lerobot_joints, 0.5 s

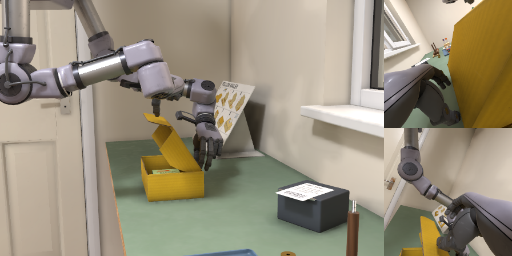R joints -11 -1 118 75 -87 -57, 328 -24 1049, -7 68 -73, 31 71 63, 52, tips 15 13 124, 24 80 125, 5 80 126, -11 40 66, -27 37 60. L joints 17 -8 62 44 -80 -78, 435 36 856, -18 -26 -95, -25 95 -21, 62, tips 15 -8 124, 24 -85 125, 5 -85 125, -11 -40 66, -27 -38 59. Torso joints 725. Base. Camera 367 -1268 1180, 4 99 -16, 100 -4 -1
{"right_j1.pos": -11.5, "right_j2.pos": -1.2, "right_j3.pos": 117.6, "right_j4.pos": 75.2, "right_j5.pos": -86.7, "right_j6.pos": -57.1, "right_grip.pos": 55, "right_thumb_x.pos": 15.2, "right_thumb_y.pos": 13.1, "right_thumb_z.pos": 124.3, "right_index_x.pos": 23.5, "right_index_y.pos": 80.4, "right_index_z.pos": 125.3, "right_middle_x.pos": 5.0, "right_middle_y.pos": 80.5, "right_middle_z.pos": 125.6, "right_ring_x.pos": -11.3, "right_ring_y.pos": 40.1, "right_ring_z.pos": 66.3, "right_little_x.pos": -27.0, "right_little_y.pos": 37.2, "right_little_z.pos": 59.8, "left_j1.pos": 17.0, "left_j2.pos": -8.3, "left_j3.pos": 61.9, "left_j4.pos": 43.7, "left_j5.pos": -80.1, "left_j6.pos": -78.0, "left_grip.pos": 64, "left_thumb_x.pos": 15.0, "left_thumb_y.pos": -8.5, "left_thumb_z.pos": 124.1, "left_index_x.pos": 24.0, "left_index_y.pos": -85.2, "left_index_z.pos": 125.1, "left_middle_x.pos": 5.0, "left_middle_y.pos": -85.5, "left_middle_z.pos": 125.2, "left_ring_x.pos": -11.3, "left_ring_y.pos": -40.3, "left_ring_z.pos": 65.8, "left_little_x.pos": -27.1, "left_little_y.pos": -37.7, "left_little_z.pos": 59.4, "t1.pos": 725.2, "forward.pos": 0.0, "left.pos": 0.0, "turn_left.pos": 0.0}

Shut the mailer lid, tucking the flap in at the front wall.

{"right_j1.pos": -16.6, "right_j2.pos": 2.3, "right_j3.pos": 112.3, "right_j4.pos": 82.9, "right_j5.pos": -82.3, "right_j6.pos": -68.1, "right_grip.pos": 54, "right_thumb_x.pos": 15.2, "right_thumb_y.pos": 12.9, "right_thumb_z.pos": 124.2, "right_index_x.pos": 23.1, "right_index_y.pos": 79.7, "right_index_z.pos": 126.0, "right_middle_x.pos": 5.0, "right_middle_y.pos": 80.5, "right_middle_z.pos": 125.6, "right_ring_x.pos": -11.3, "right_ring_y.pos": 40.1, "right_ring_z.pos": 66.3, "right_little_x.pos": -27.2, "right_little_y.pos": 37.2, "right_little_z.pos": 59.9, "left_j1.pos": 16.5, "left_j2.pos": -8.4, "left_j3.pos": 62.6, "left_j4.pos": 43.5, "left_j5.pos": -80.2, "left_j6.pos": -77.9, "left_grip.pos": 65, "left_thumb_x.pos": 15.1, "left_thumb_y.pos": -8.2, "left_thumb_z.pos": 124.1, "left_index_x.pos": 23.5, "left_index_y.pos": -85.4, "left_index_z.pos": 125.0, "left_middle_x.pos": 5.0, "left_middle_y.pos": -85.6, "left_middle_z.pos": 125.2, "left_ring_x.pos": -11.4, "left_ring_y.pos": -40.3, "left_ring_z.pos": 65.3, "left_little_x.pos": -27.3, "left_little_y.pos": -37.5, "left_little_z.pos": 58.7, "t1.pos": 725.2, "forward.pos": -0.1, "left.pos": -0.2, "turn_left.pos": 0.0}
